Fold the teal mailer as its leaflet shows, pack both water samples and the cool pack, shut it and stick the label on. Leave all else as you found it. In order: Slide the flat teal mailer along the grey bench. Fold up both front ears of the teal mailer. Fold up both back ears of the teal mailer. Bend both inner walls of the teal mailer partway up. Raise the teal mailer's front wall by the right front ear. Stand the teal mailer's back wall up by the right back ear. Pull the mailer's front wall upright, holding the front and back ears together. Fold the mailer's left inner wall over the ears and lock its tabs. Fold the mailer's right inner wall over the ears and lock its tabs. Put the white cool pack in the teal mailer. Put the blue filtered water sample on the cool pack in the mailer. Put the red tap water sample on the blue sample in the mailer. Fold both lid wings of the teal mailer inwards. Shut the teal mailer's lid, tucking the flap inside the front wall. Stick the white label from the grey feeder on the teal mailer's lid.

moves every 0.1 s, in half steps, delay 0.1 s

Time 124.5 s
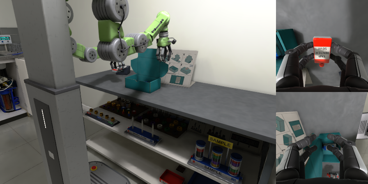C520 R543543546509599512433515427028t519478646i518522647m482522647r482478647e496512481 L459573599499600501424499565041t519529646i518472646m482472646r482529646e416534539

L581496433498494498500
L584496438500494500500
L589498445500494500500
L593500450
L594502452498498498500
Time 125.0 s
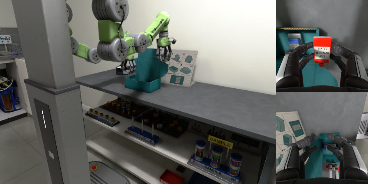C520 R543543546509599512433515427028t519478646i518522647m482522647r482478647e496512481 L483572582499600501420499560041t519529646i518472646m482472646r482529646e427534535

L589502455
L583502456
L570502460
L539500477
hold
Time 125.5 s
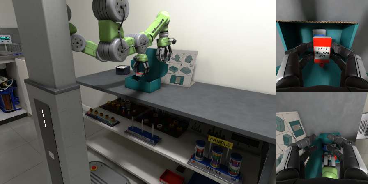C520 R543543546509599512433515427028t519478646i518522647m482522647r482478647e496512481 L508574569499600500420499559041t519529646i518472646m482472646r482529646e443531533

hold
hold
hold
hold
L498500502
